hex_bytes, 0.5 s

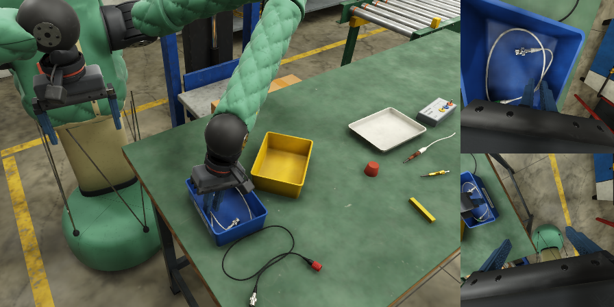R -283 420 538, 0 100 0, -92 0 -40, 110. L -43 645 529, -17 98 -9, -87 -19 -45, 13. Camera 680, 0 67 74, 100 0 0

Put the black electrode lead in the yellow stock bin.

7FC8027FE8008008000007FF8594149B58067FFAD6
